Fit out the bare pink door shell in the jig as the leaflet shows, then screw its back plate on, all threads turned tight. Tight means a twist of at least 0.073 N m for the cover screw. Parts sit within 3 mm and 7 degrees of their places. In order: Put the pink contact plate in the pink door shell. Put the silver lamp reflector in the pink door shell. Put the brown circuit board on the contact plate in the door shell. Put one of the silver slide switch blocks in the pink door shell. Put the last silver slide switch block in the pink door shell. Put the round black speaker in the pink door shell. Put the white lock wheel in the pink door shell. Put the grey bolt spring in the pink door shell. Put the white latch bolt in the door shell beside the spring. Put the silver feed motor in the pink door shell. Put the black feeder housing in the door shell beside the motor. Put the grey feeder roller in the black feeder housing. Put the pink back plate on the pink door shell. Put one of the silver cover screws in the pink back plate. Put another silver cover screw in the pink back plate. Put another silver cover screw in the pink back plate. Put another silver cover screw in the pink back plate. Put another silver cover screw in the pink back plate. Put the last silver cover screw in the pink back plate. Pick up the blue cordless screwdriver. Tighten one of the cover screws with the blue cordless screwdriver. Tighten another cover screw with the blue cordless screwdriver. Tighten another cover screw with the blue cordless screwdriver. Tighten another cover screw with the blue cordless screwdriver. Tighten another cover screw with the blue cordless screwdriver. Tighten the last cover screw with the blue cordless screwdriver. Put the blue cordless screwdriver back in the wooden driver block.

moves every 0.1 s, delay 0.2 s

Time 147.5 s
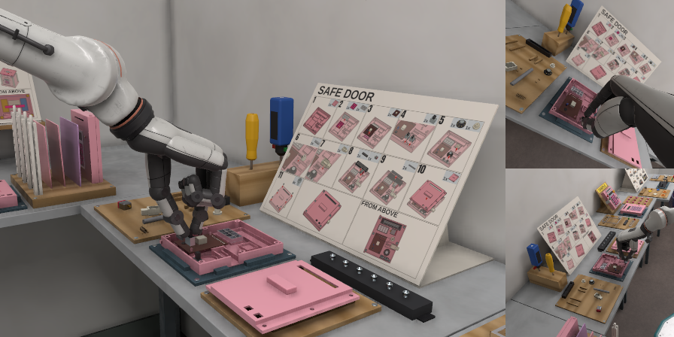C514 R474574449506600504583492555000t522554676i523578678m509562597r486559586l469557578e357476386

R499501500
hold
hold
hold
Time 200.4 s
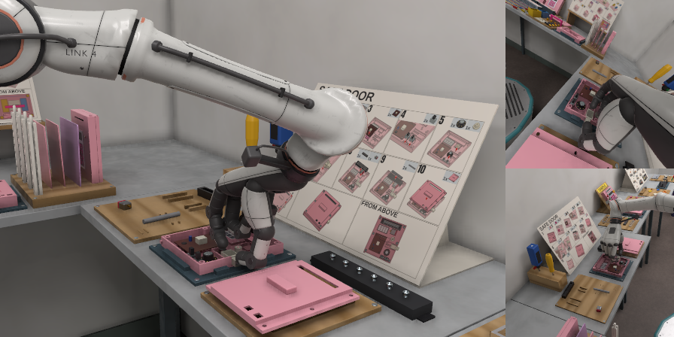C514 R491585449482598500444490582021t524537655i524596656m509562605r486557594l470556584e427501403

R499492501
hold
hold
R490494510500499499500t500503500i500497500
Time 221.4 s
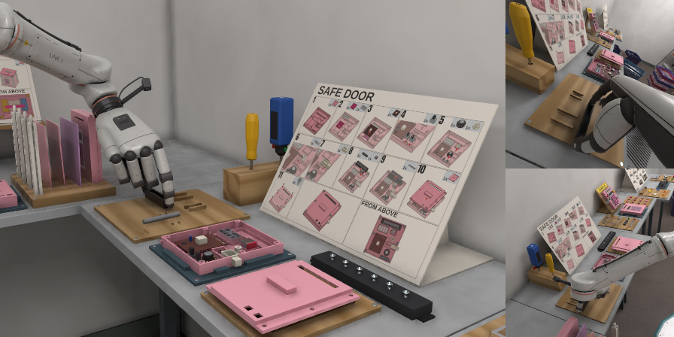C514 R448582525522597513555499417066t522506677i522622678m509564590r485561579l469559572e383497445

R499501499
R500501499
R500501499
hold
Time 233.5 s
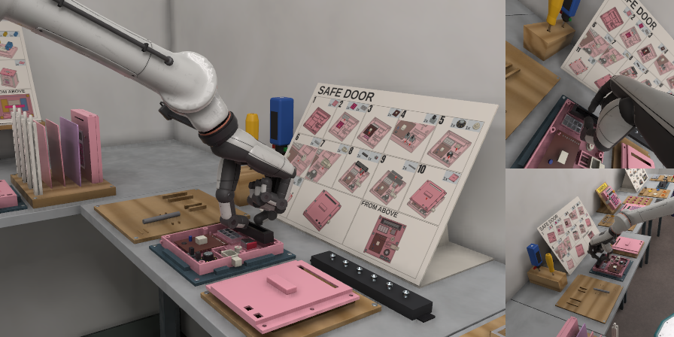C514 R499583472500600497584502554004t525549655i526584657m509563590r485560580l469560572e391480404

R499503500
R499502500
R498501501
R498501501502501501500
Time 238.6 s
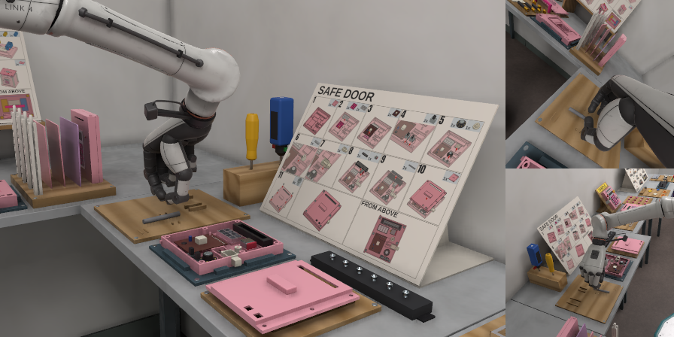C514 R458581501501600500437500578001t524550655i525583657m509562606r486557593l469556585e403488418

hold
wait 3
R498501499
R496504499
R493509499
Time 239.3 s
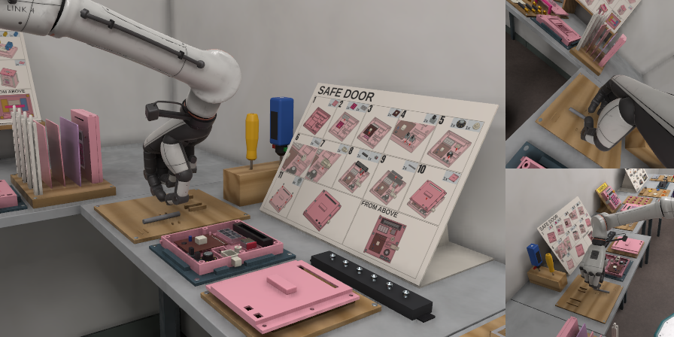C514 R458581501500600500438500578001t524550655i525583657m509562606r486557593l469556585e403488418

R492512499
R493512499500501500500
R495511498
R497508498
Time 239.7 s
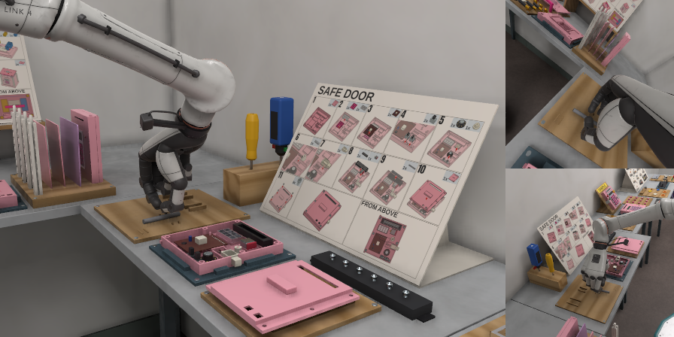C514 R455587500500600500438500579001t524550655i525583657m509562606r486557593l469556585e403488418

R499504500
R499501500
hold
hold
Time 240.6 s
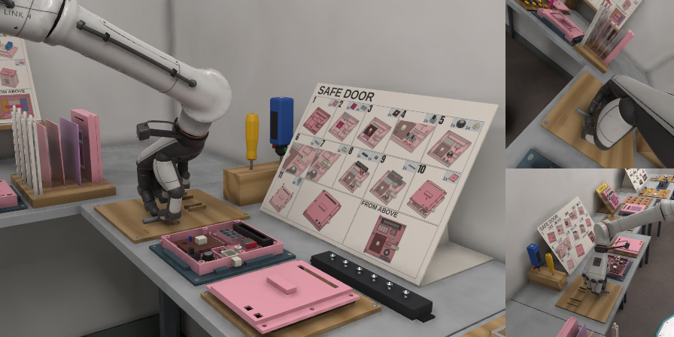C514 R454589500500600500438500579000t524554655i526580657m509562606r486557593l469556585e403488418

Rt500501498i500497498m500500498r500500499l501500499
Rt501503498i501496497m500499495r500500496l501501496
R500498500
R500496500m500500495r500500496l501501496
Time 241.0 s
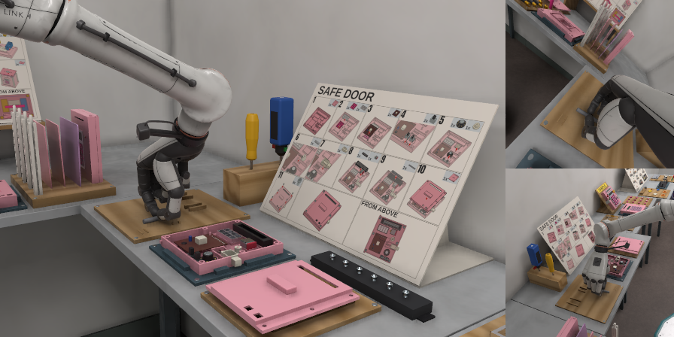C514 R454589500500600500438500579000t524553655i526579657m509561603r486557592l470556583e403488418

R499493499m500500495r500500496l500501497
R499489499m500500495r500500496l500501497
R500485499m500500496r500501496l500501497
R501483499500501500500m500501496r500501496l500501497
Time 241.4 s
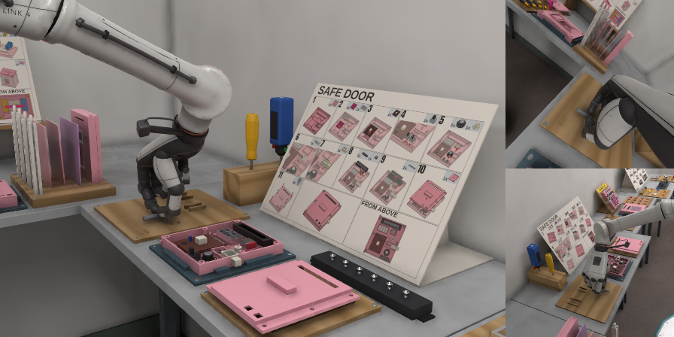C514 R454586500500600500438500579000t524553655i526579656m509561596r486557586l470557578e402488418

R504484497500505500500
R509486494500510500500m500502498r499502498l500500498
R515489490500516500500
R520494486500522500500
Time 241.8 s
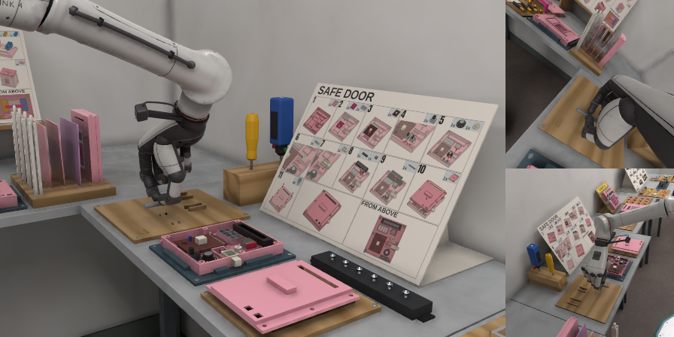C514 R456579499500600500445500583000t524553655i526579656m509563592r486559582l469558575e400486415

R525497484500527500500
R528499482500530500500
R530500480500532499500
R531500480500533498500
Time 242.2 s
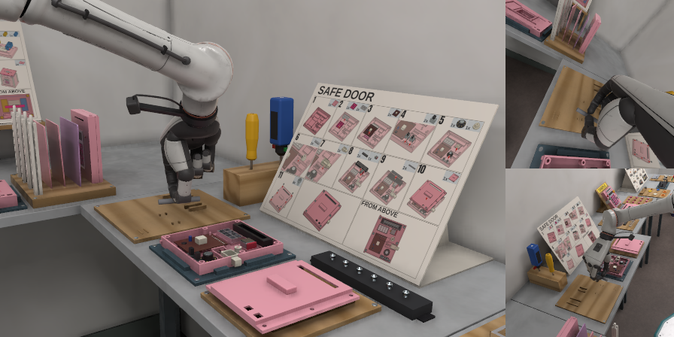C514 R469578491498600500487500599000t524553655i526579656m510563592r486560582l469558574e396483409

R531500480500533498500
R531500480500534498500
R530499481500533498500
R529499482499532498500
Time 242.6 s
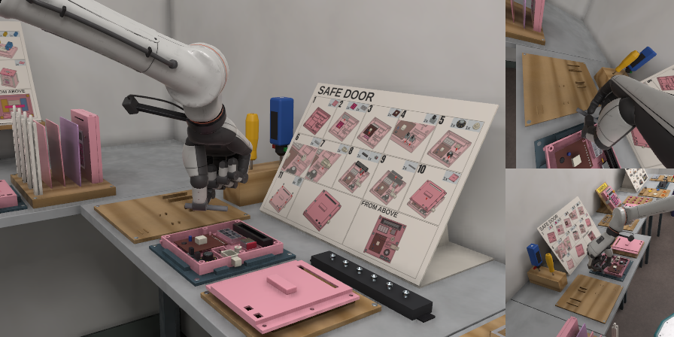C514 R481579484498600500531500595000t524553655i526579656m510563592r486560582l469558574e391480404

R528501482499530498500
R526502484499527498500
R523503486499524498500
R516504491499518498500
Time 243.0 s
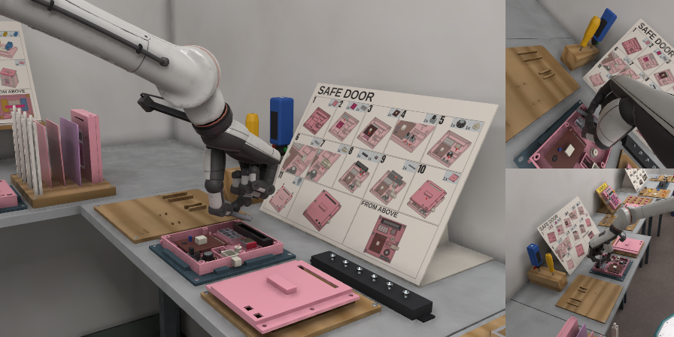C514 R495579475498600501574501568000t524553655i526579656m510563592r486560582l469558574e390479402

R510505494499512498500
R505504497499506498500
R501503499
hold
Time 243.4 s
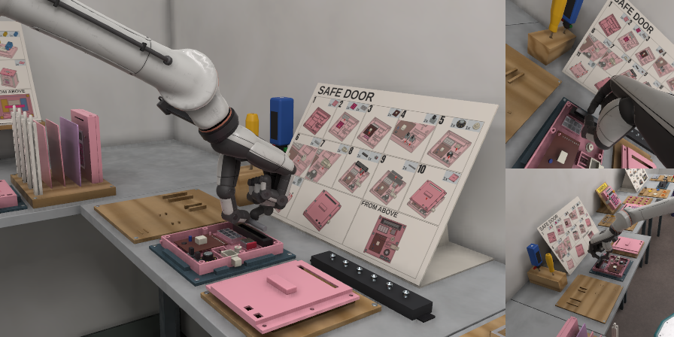C514 R499581473499600501583500556000t524553655i526579656m510563592r486560582l469558574e390480403

hold
Rt500505497i500497499r500501499
R499499499499500500500
hold
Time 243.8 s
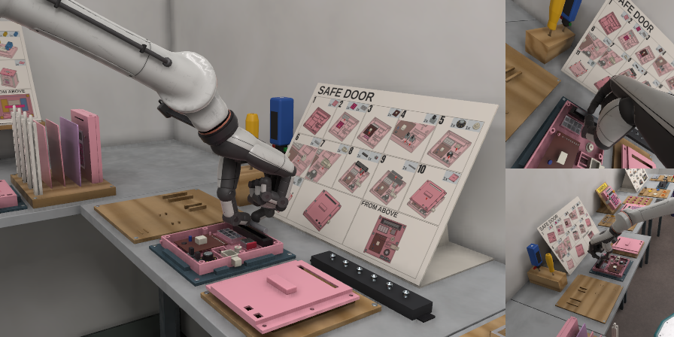C514 R499582473500600501583500556000t524553655i526579657m510563592r486560582l469558574e390480403

hold
hold
hold
hold
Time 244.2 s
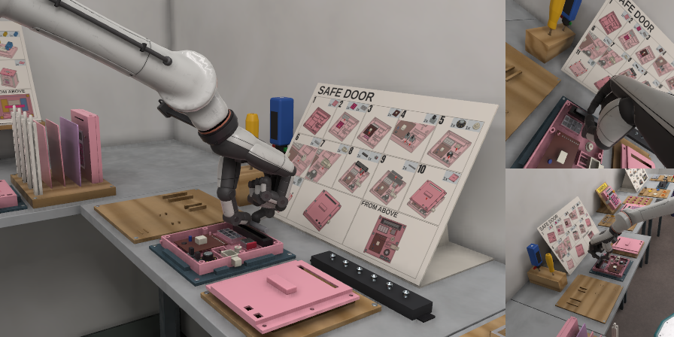C514 R499582472500600500583500556000t524554654i526580657m510563592r486560581l469558574e390480403

R500500500
R499501500499501499500
R499502500499502498500
R499501500498502498500
R499502499
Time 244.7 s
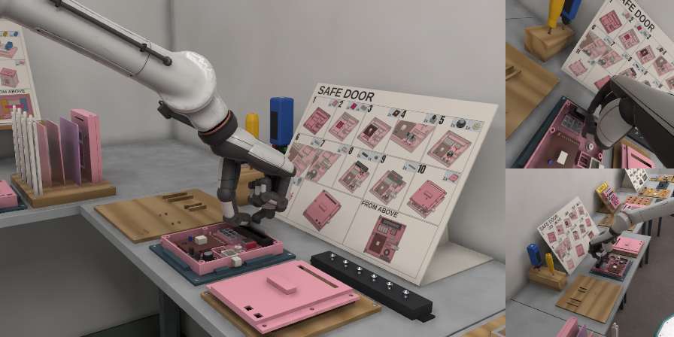C514 R499582472501600499584500554000t524554654i526580657m510563592r486560581l469558574e390480403

R499503499
R499503499
R499502500500501500500
R499502501
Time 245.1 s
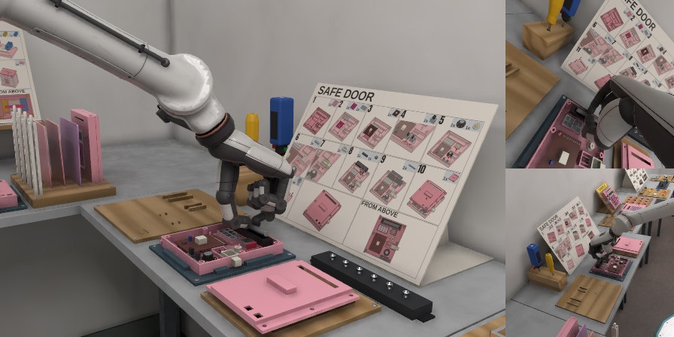C514 R499584472502600497585500553000t524554654i526580657m510563592r486560581l469558574e390480404

R498501502t501503499i501496498
R498500501502500501500
R499500499505500503500
R500500498505500503500
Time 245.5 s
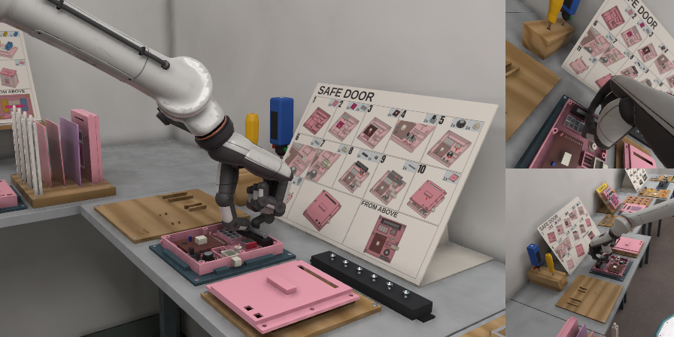C514 R499584473501600499585500553000t524554654i526579657m510563592r486560581l469558574e391480404

hold
hold
hold
Ri500497499
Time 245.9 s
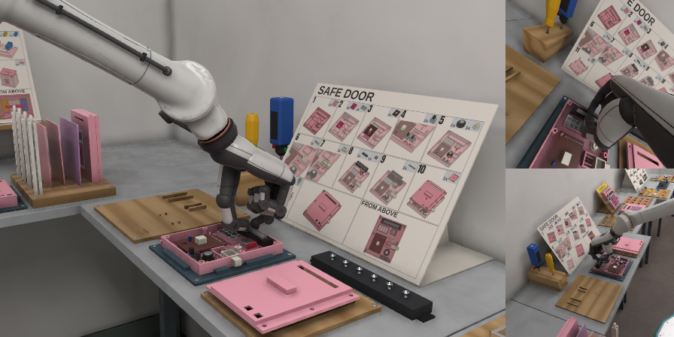C514 R499585473498600503585500553000t524554654i526579657m510563592r486560581l469558574e391480404

Rt500501500i500499500
Rt500499500i500501500
Rt500498500i500502500
Rt500497500i500503500
Rt500499500m500499503r500499502l500499502
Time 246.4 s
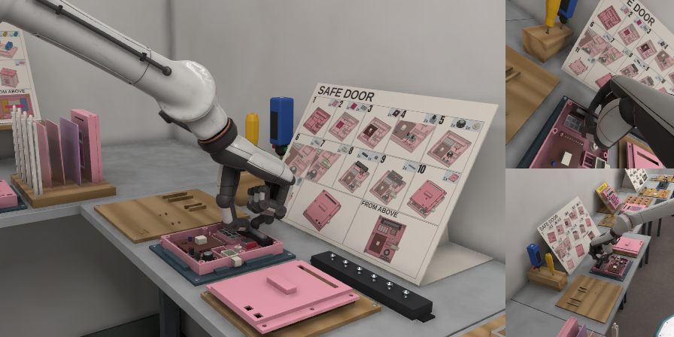C514 R499585473498600503585500553000t524553654i526580657m510563592r486560581l469558574e391480404

hold
hold
hold
hold
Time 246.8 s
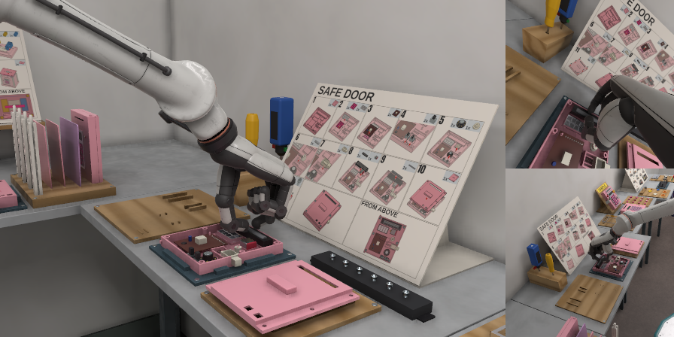C514 R499585473498600503585500553000t524552654i526582657m510562595r486559583l469557576e391480404

R499496500t500495500i499506500m500500502r500500502l501500502
R499492499t500489500i498511499m500500506r500500504l501499505
R500488495500503500500t500484502i498514499m499499507r500500505l501499506
R501487490500508500500t499486501i498513499m499500507r500501504l501499505
R502487481500515500500t499490501i499508500r500500503
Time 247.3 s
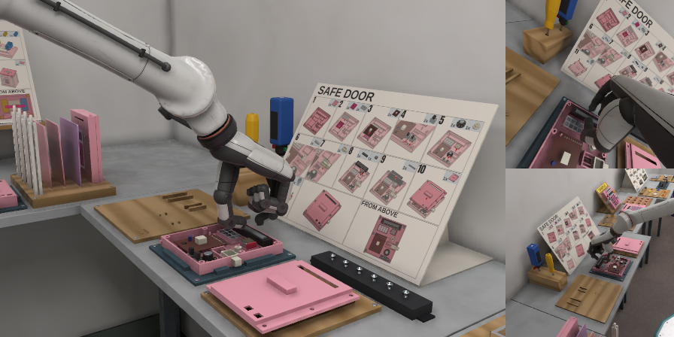C514 R499581471498600503587500550019t524538656i524595656m509562602r486559588l469556581e390479403

R503490473499521500500r500500503l500500502
R504493469499525500500t500499499m500500501r500499502l500500502
R504495467498527500500r500499502
R504497465498528500500m500500501
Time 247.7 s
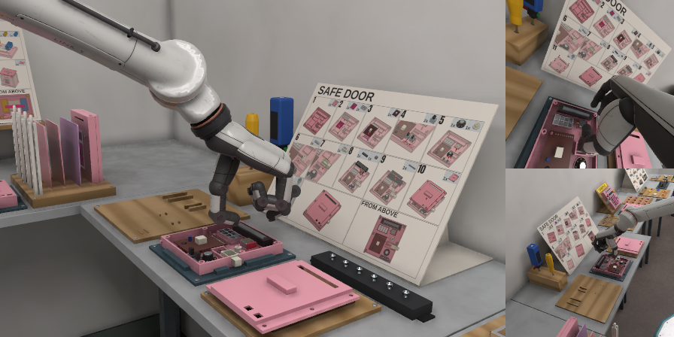C514 R500578461499600504597500523029t523531656i523601656m509562605r486559592l469556584e385478400

R506496461497531500500r500499501
R506496458497533500500r500499501
R506496457497535500500
R506497457497535501500
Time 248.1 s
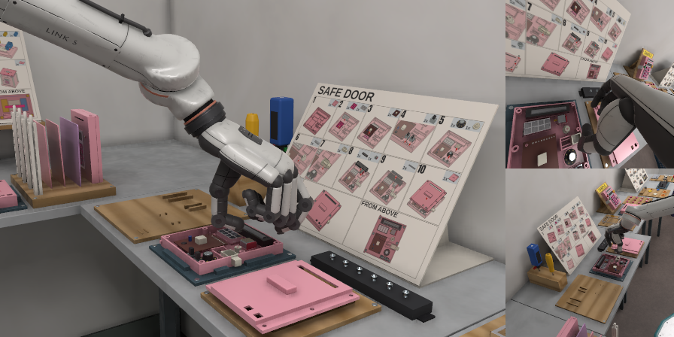C514 R503576442501600504596501471028t523532655i523601656m509562605r486557593l469556585e383477399

R507497458497534501500
R506497460497532501500
R504499466497528502500
R503500474497521502500
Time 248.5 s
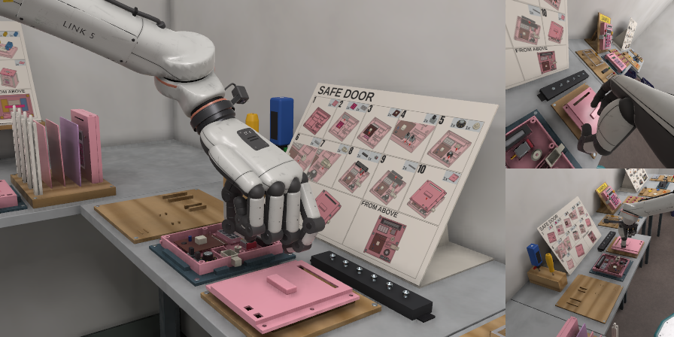C514 R505574424501600502570501429028t523532655i523601656m509562605r486557594l469556585e388479400

R502501482498514501500
R501501491498507500500
R500501497
R499500500499501500500
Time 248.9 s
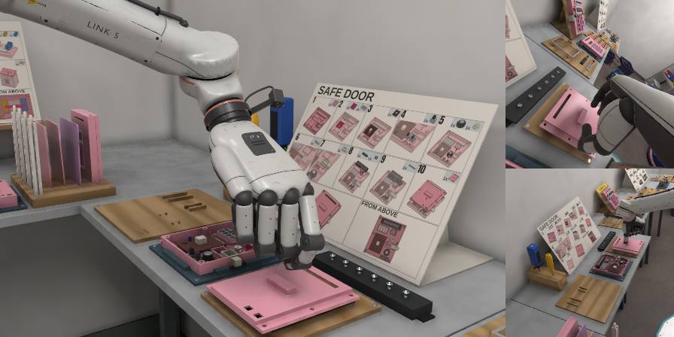C514 R506575417500600501556501417028t523532655i523601656m509562605r486557594l469556585e393480402

hold
hold
hold
hold
hold
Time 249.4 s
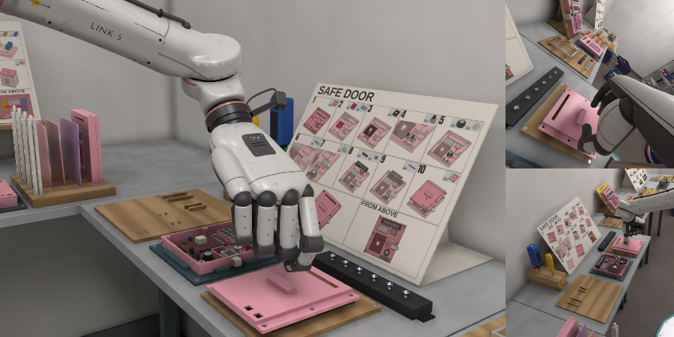C514 R506575417500600500555500417028t523532655i523601656m509562605r486557594l469556585e393480402

R501502500
R502504500
R504508500
R505511500
R504513500
R503511500500500500500
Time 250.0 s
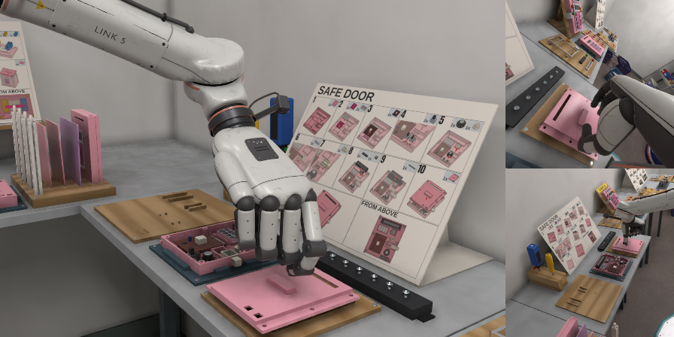C514 R508579417500600500555500417028t523532655i523601656m509562605r486557594l469556585e396481403

R501508500
R500504500
hold
hold
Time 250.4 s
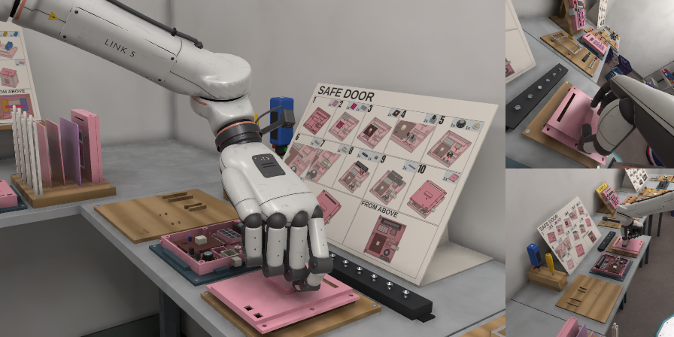C514 R509582417500600500555500417028t523532655i523601656m509562605r486557594l469556585e398482404

hold
Rt501507500i501495500
hold
Rt500503500i500495500
Rt500501499i500498499
